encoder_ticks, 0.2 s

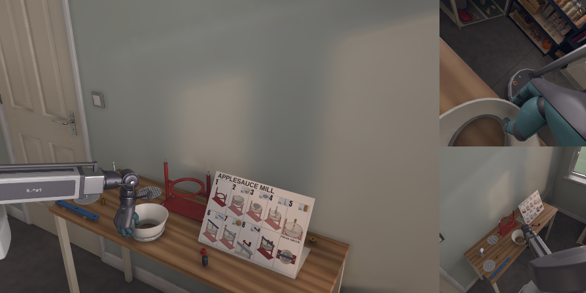R joints 6 78 52 -8 -88 143, 560 -80 62, 35 21 -91, -78 -47 -41, 20, tips 15 29 122, 21 65 123, 4 64 123, -12 62 120, -28 66 108. Torso joints 697. Base. Camera 137 -1275 995, 53 74 -41, 82 -57 1
2121,2940,52,1962,1042,3679,20,15,29,122,21,65,123,4,64,123,-12,62,120,-28,66,108,697,0,0,2048

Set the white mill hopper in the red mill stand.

2121,2940,53,1962,1042,3679,12,15,34,122,21,60,122,4,59,123,-12,56,120,-28,61,108,697,0,0,2048
